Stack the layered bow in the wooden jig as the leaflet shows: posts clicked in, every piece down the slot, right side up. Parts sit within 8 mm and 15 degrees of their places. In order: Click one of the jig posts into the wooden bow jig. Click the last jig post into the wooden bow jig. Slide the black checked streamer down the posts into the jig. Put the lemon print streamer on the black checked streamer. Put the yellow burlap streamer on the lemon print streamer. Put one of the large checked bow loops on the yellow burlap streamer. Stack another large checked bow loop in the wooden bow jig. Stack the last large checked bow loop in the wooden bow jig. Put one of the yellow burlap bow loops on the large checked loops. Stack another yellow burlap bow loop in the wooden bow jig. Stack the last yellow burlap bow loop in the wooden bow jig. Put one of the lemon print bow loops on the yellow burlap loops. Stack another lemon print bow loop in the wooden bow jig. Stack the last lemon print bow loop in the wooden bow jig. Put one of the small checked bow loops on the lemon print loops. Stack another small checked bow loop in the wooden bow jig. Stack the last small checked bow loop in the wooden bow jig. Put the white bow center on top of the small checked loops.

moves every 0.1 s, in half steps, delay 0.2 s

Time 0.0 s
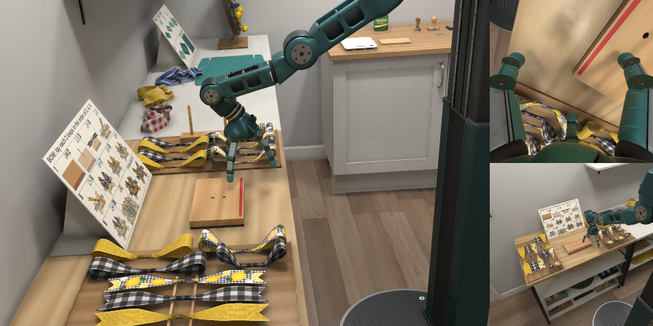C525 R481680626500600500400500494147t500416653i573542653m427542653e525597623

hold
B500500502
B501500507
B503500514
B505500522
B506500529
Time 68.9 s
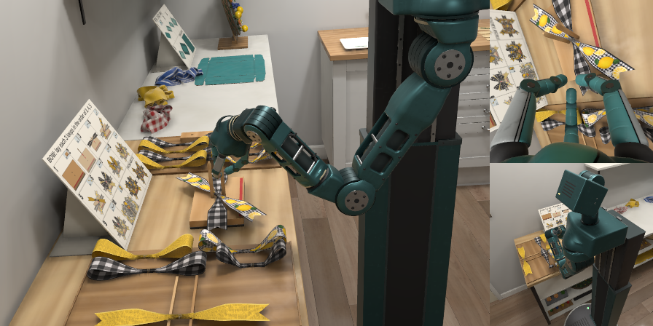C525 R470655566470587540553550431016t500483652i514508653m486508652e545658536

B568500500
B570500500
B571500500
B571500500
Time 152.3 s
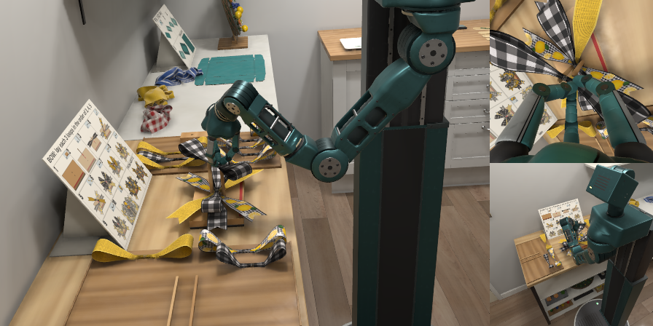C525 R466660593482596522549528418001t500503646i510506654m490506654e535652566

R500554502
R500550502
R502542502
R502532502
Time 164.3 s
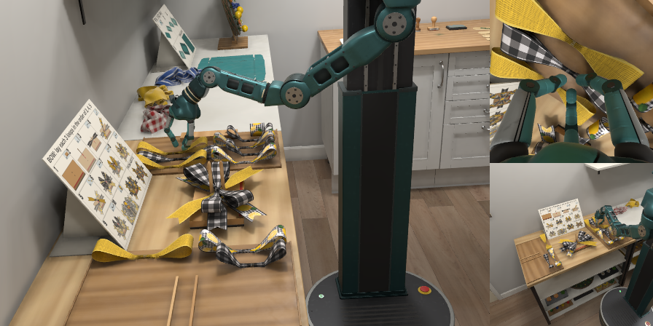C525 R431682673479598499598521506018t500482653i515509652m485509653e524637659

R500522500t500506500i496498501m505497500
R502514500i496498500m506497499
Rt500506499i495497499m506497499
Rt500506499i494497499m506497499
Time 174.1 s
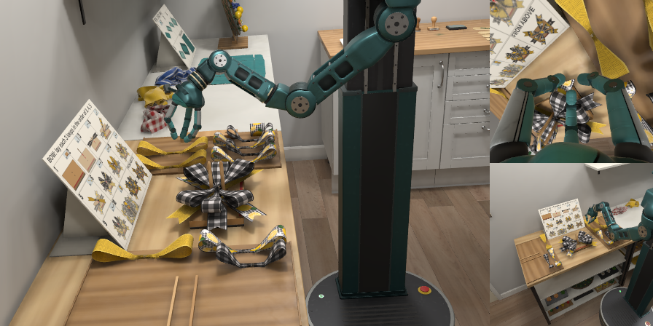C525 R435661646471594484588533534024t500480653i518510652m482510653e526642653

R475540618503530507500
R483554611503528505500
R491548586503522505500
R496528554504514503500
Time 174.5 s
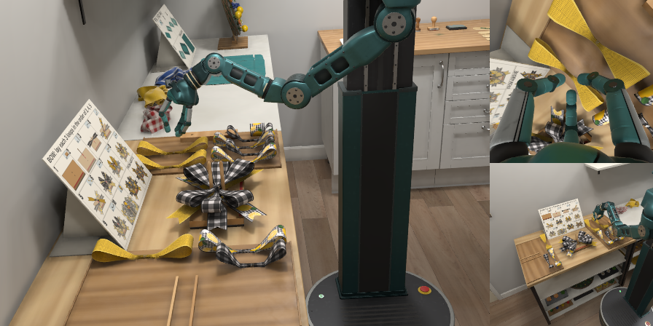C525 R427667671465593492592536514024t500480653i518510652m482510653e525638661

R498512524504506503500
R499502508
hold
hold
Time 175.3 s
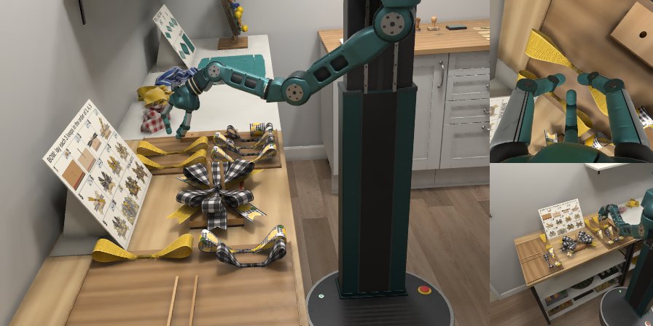C525 R426675685463593498593537504024t500480653i518510652m482510653e526638665

R502538500
R502542502
R500540500
R500532500t500503500i498499500m503498500
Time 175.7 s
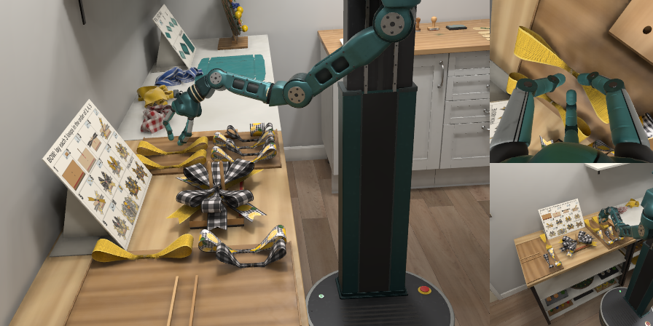C525 R427681685463593499593537503024t500480653i518510652m482510653e527639665

R500522500t500505500i496498500m505497500
R500512500t500505500
R500506500t500505500i496497500m506497499
Rt500505500i496497500m506497499
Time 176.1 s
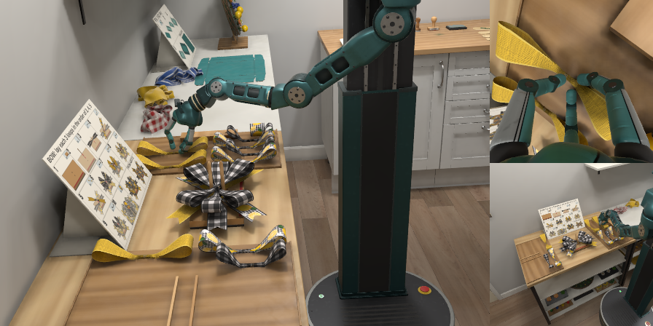C525 R427688685463593498593537503020t500482653i516509653m484509653e527639665

Rt500505500i495497500
Rt500505500i495497500m505497500
Rt500505499i494497499m505497499
Rt500505500i494496499m506497499
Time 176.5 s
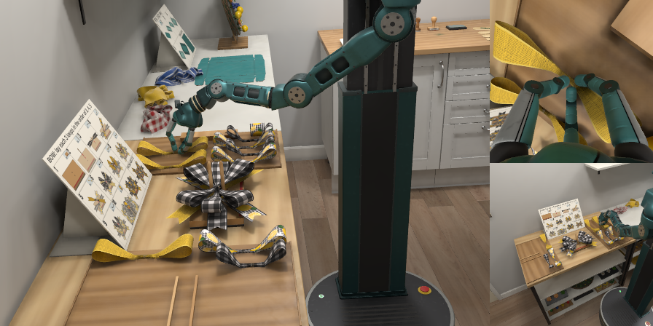C525 R427689685463593499593538503009t500488653i513507653m489506653e527639665

Rt500504500i495497499m503499499
Rt500504498i491495495m509495495
Rt500510493i482490488m518489488
Rt500516488i473485479m527484479
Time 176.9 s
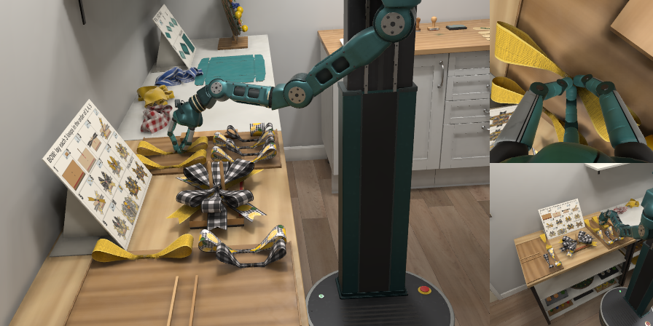C525 R427688685462593499593538503003t500494653i511506654m490506654e527639665

Rt500516488i471483477m529483477
Rt500513491
Rt500510493
hold
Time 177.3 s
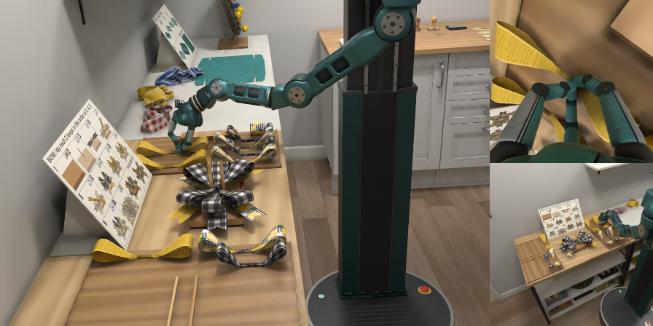C525 R427688685462593499593538503000t500501647i511506654m490506654e527639665

hold
R500498500
R500490500
R500476500
R500462500
R502456500
R500454498
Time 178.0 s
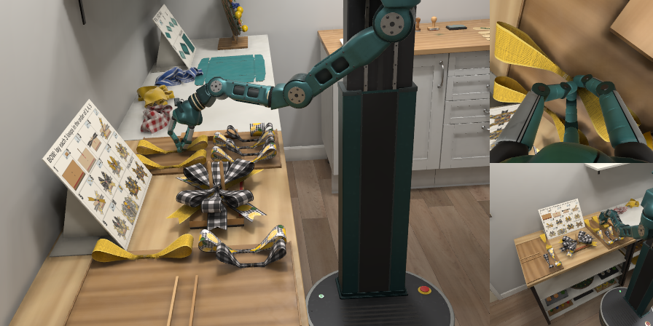C525 R426686685463593499593537503001t500502647i511506654m490506654e527639665

R501458494500498498500
R501462484500496498500
R501474468498490498500
R502486452497484495500
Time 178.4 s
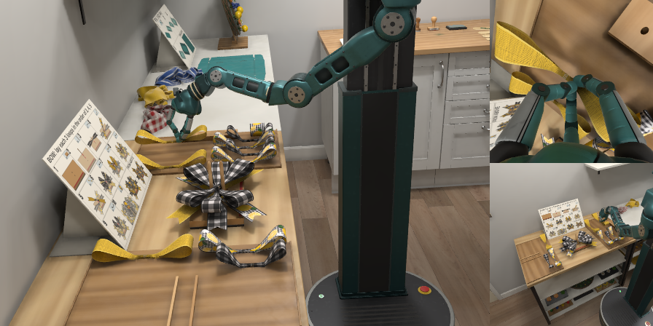C525 R427677685463593499593537504001t500502647i511506654m490506654e526639665

R503490442497478495500
R506490438497476495500
R508492438497476495500
R508490436495476495500
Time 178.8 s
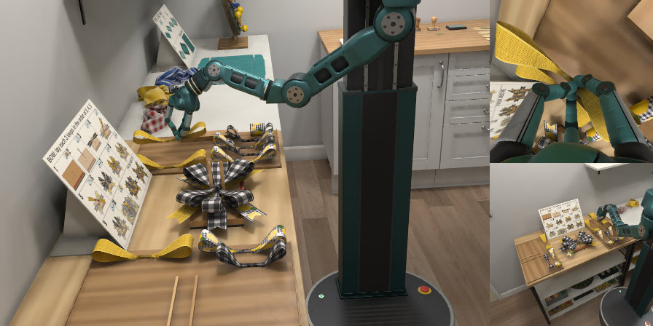C525 R427673676466594493593535513001t500502647i511506654m490506654e525638663

R510490439497476495500
R512488439496476497500
R514488437496474497500
R516488440496474497500
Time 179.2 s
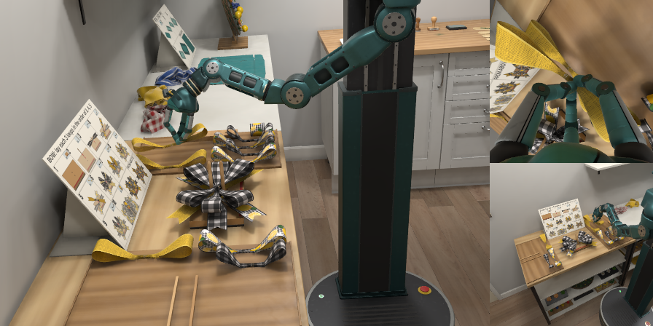C525 R429671662471595486590532528001t500502647i511506654m490506654e524638660

R517488442498474498500
R519488442498474498500
R519488442498474498500
R519486442498474498500
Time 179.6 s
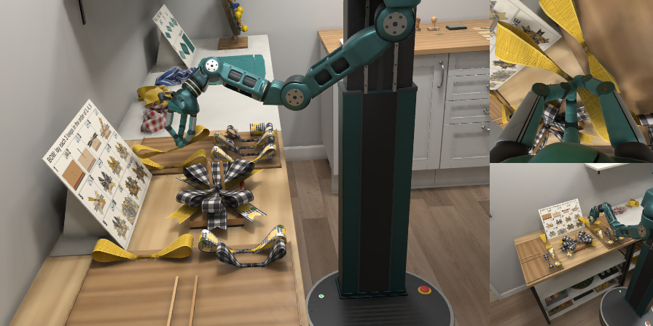C525 R432669649475595479584532544001t500502647i511506654m490506654e524638657

R521486447498472500500
R523486447498472500500
R524486447498472500500
R526484447498472500500
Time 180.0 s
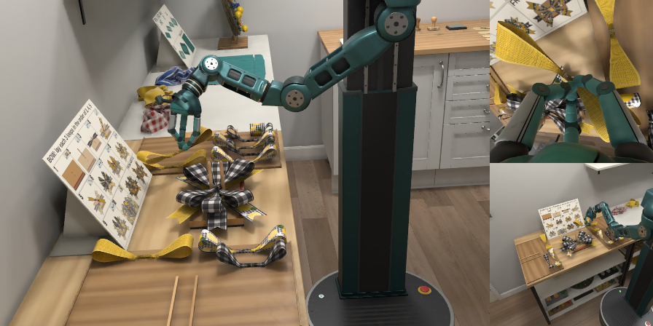C525 R437666637481595474574531560001t500502647i511506654m490506654e523638653

R528484450498472502500
R528484452498472502500
R530486452498470502500
R529486454498470502500
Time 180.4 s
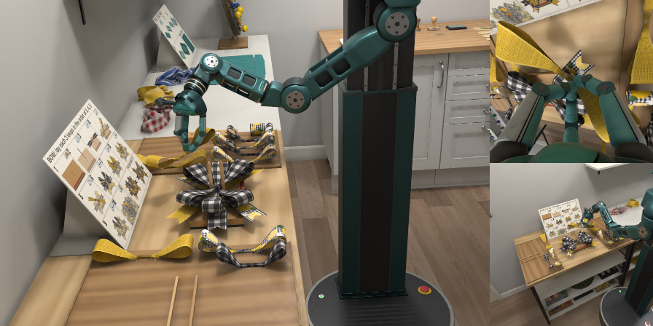C525 R443663626486594470560532573001t500502647i511506654m490506654e522638650

R531486456500470502500
R531484456499472504500
R531484458497472504500
R532486461497470504500
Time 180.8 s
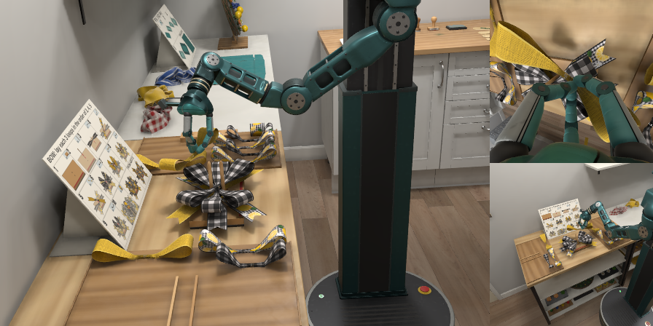C525 R449660616492594467542534584001t500502647i511506654m490506654e522638647

R534486461499468504500
R534486465499470504500
R534486467499472504500
R529488470499474504500
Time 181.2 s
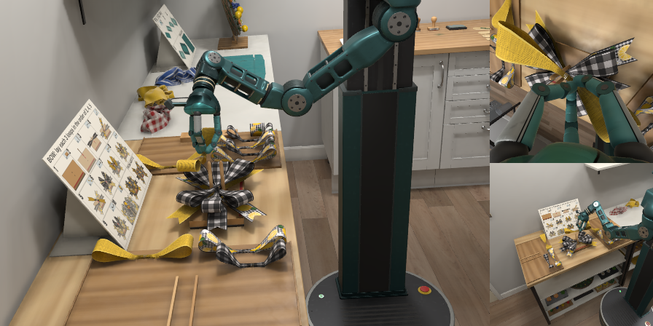C525 R456657607496593465522536591001t500502647i511506654m490506654e522638643

R521492479499480504500
R514494488498488502500
hold
hold
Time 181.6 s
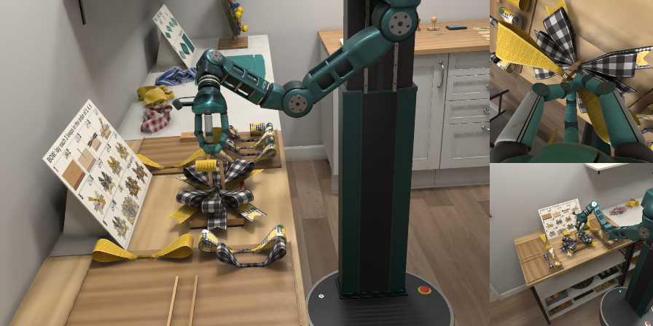C525 R462654601499593464503536593001t500502647i511506654m490506654e522637641

hold
R500506500500498500500
R502512500498498500500
R502520500
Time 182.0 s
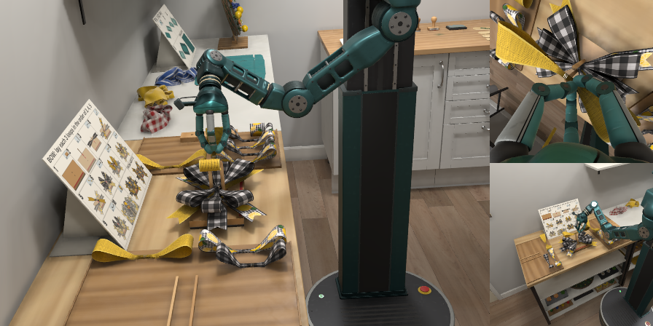C525 R463654600500593463501537593001t500502647i511506654m490506654e522637641

R502528502
R502542500
R500552500
R500554498
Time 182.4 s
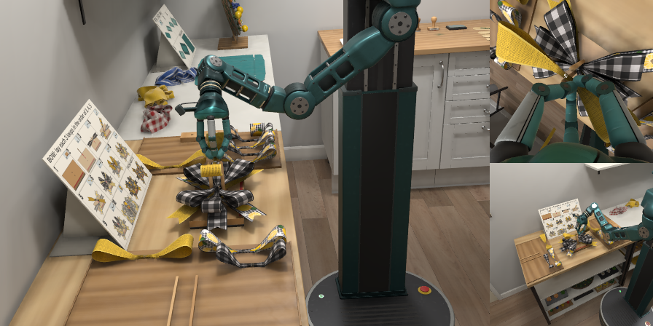C525 R463659601500593462501538593001t500502647i510506654m490506654e523639641

R500552500
R500542500500500502500
R500534502
R500522500
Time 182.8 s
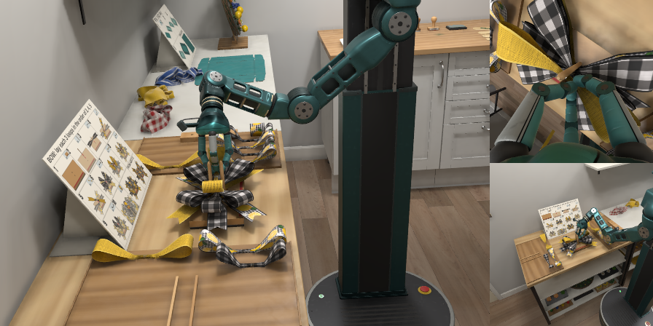C525 R463670600501593462501538593001t500502647i510506654m490506654e526643641

R500512500
hold
hold
R502500500
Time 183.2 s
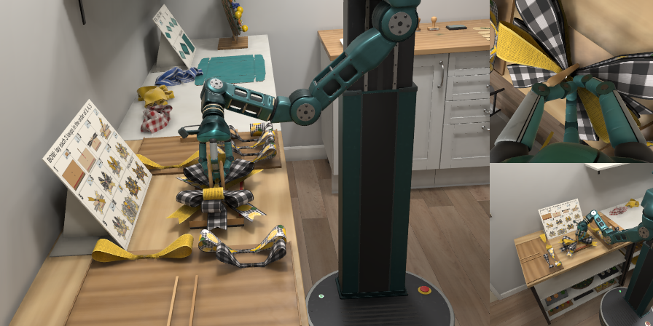C525 R463674601500593462500538593001t500502647i510506654m490506654e527644641

hold
R500500500i472484478
Rt500504497i478487483m522487483
Rt500491502i492495493m508495493
Rt500482505i503502498m496502498
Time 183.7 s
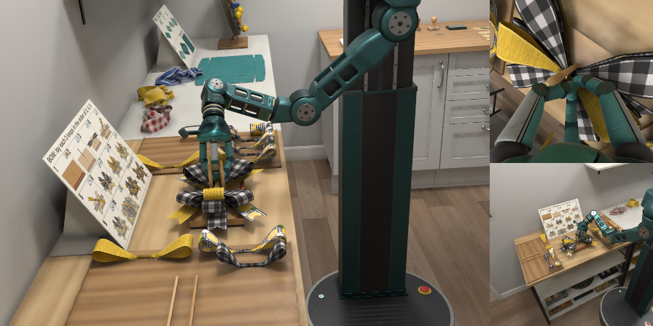C525 R463675601500593462500538593001t500502647i510506654m490506654e527644641

Rt500481506i506503499m494503499
Ri506504500m494504500
hold
Ri502501500m498501500
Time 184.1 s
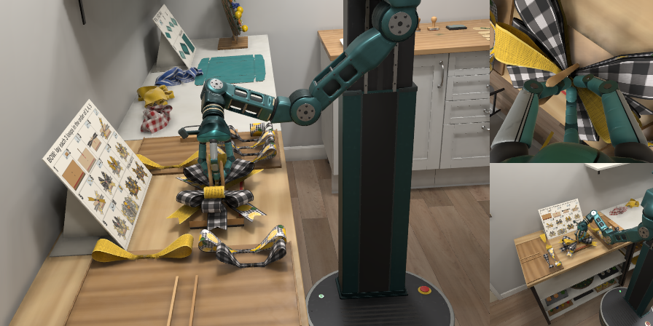C525 R463674601500593462500538593010t500487651i512507652m488507652e527644641

hold
Ri499500500m501500500
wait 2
R501488504
R501472508
R500448514
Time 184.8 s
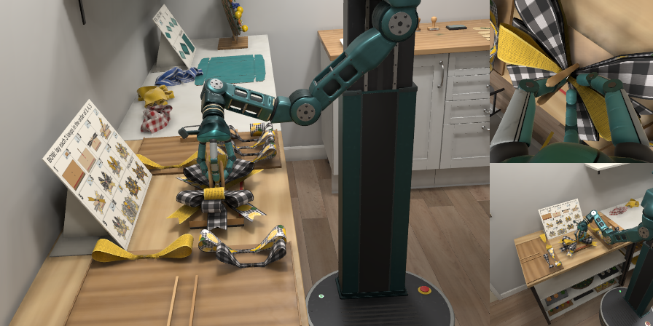C525 R463674601500593462500538593020t500481653i516509652m484509652e527644641

R497430520
R486414522501498508500
R473410518505496521500
R446428508510492540500
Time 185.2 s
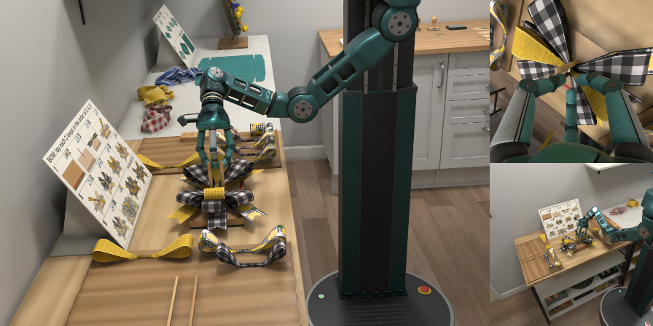C525 R463665603500593462500538593020t500481653i516509652m484509652e525642642

R425456498515486557500
R414482493520484566500
R412498492523482570500t500498499i502501500m498501500
R418500493528478569500
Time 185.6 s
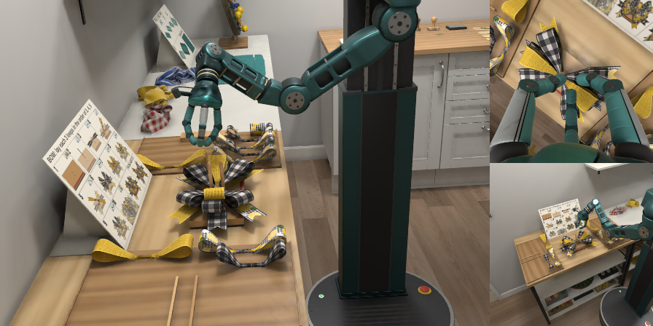C525 R452650606477592467485530594020t500481653i516509652m484509652e520635642

R424496494532476570500
R430488493534476568500
R439486490536474564500
R449482488539472561500
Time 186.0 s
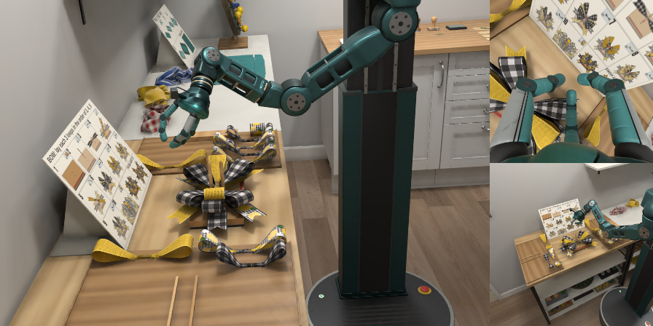C525 R433648604438575477463498593024t500480652i518510652m483510652e521636638

R458480483541472559500
R465478478544470557500
R472478473546468556500
R479480468548468554500
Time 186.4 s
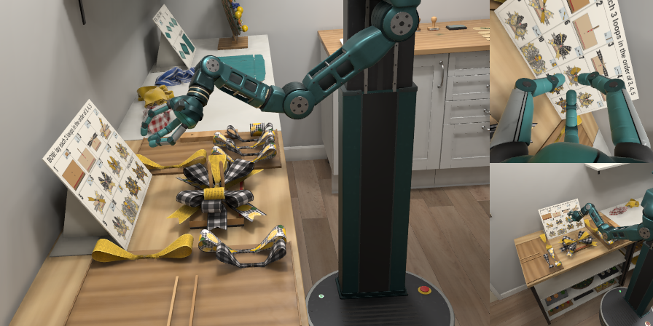C525 R421644602414547479456455578024t500479652i518510652m482510652e522637635

R485482467549466552500
R493488465551466548500
R498492461552466545500
R505498458554466543500
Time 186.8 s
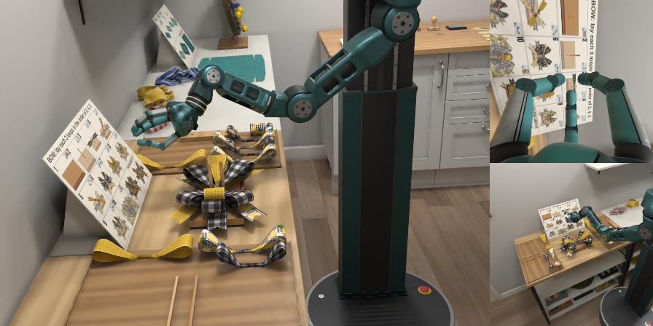C525 R415639595407519468467417545024t500479652i518510652m482510652e523638632

R509502457556464543500
R512510459557464539500
R514514460557464537500
R518522462559464536500
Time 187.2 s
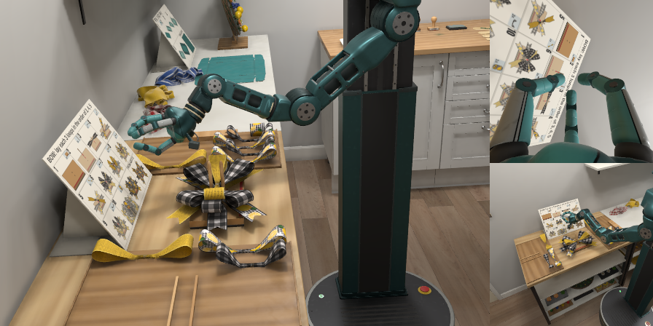C525 R416638586414506449491400503024t500479652i518510652m482510652e525640629

R520528465561464534500
R521532469562464532500
R521538471562464530500
R521542479562466528500
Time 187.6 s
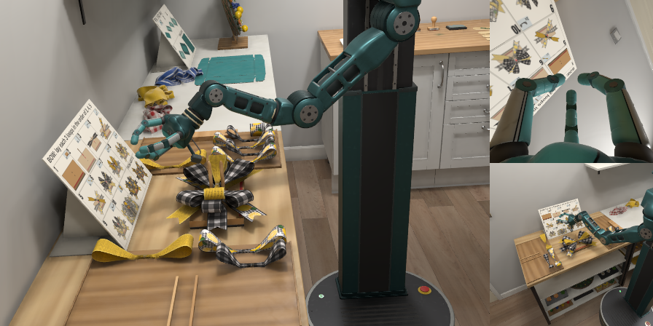C525 R420642578428511431522410462024t500479652i518510652m482510652e526640627

R521544485563466526500
R520546489565466526500
R519548495565466524500
R518548503567466523500
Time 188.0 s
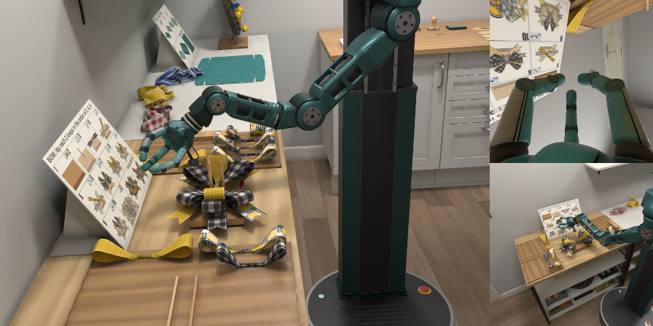C525 R425652573443531424552442437024t500479652i518510652m482510652e528641624

R515546508567468523500
R512544516568468521500
R509542520568468521500
R506536525568470519500
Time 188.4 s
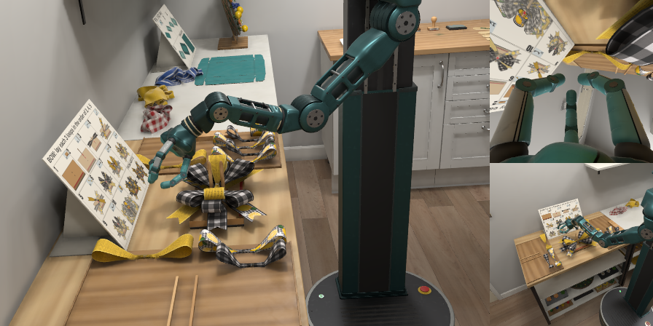C525 R429662573453558433575486435024t500479652i518510652m482510652e529642622

R504532529570470519500
R501524533570472519500
R499518534570472517500
R496510536566474516500
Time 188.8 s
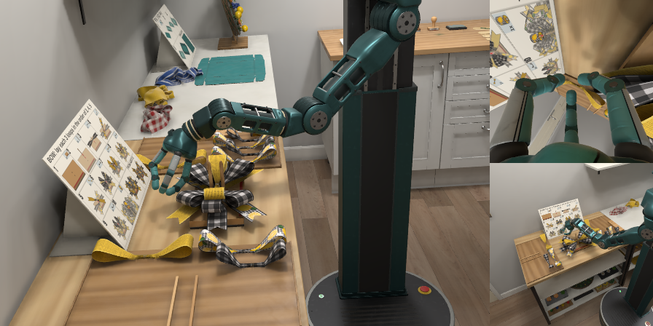C525 R430671579456580458587526458024t500479652i518510652m482510652e531643620

R495504532558478515500
R497502522543486511500
R498500514525492506500
R499498506512496502500
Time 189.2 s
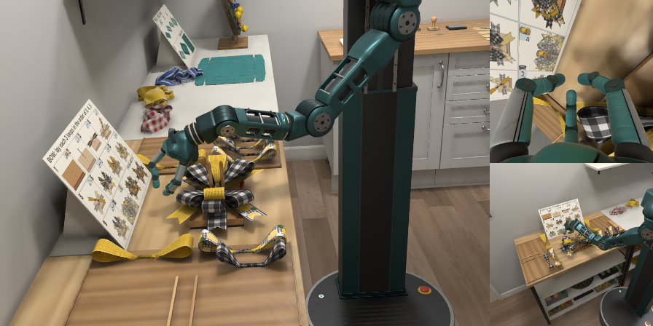C525 R429674587451587490587549493024t500479652i518510652m482510652e532644618

hold
R500500500
hold
hold
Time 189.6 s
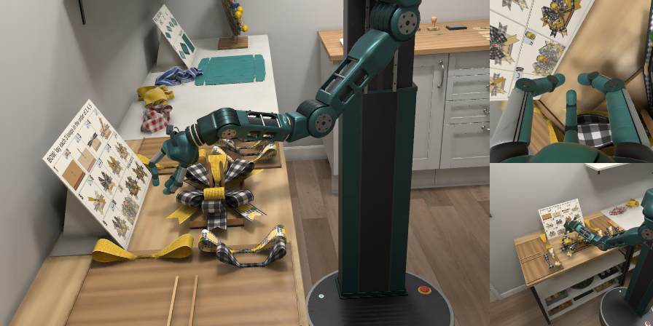C525 R429674589449586499586551502024t500479652i518510652m482510652e533644617

hold
B503500500
B513500500
B526500499
B540500498
B550500498
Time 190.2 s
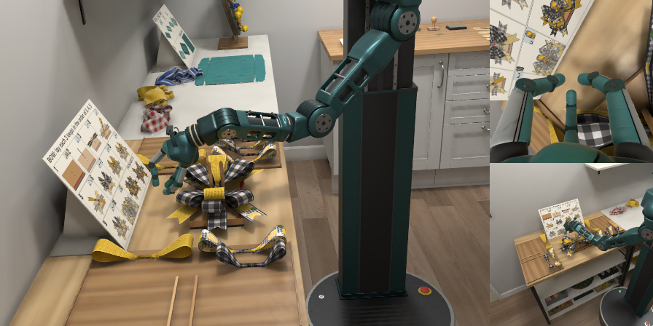C525 R429674588449586499586551502024t500479652i518510652m482510652e533644615

B558500497
B562500497
B563500497
B560500497
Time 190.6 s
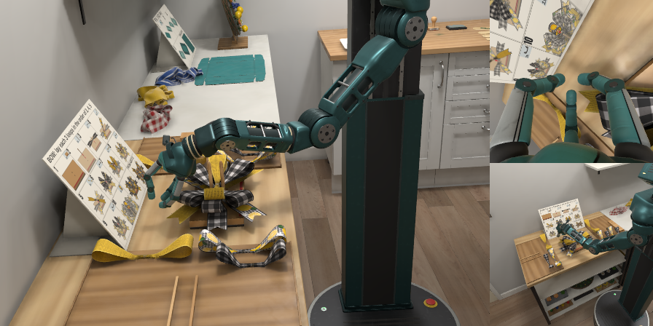C525 R428674568449586499586551502024t500479652i518510652m482510652e533644595

B554500497
B545500497
B534500498
B520500499
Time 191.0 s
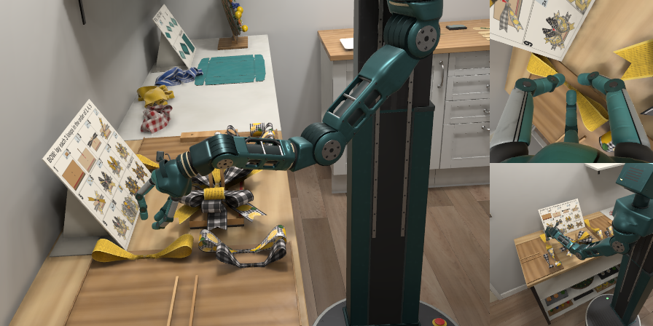C525 R428674544449586500586551501024t500479652i518510652m482510652e532644571

hold
hold
hold
hold
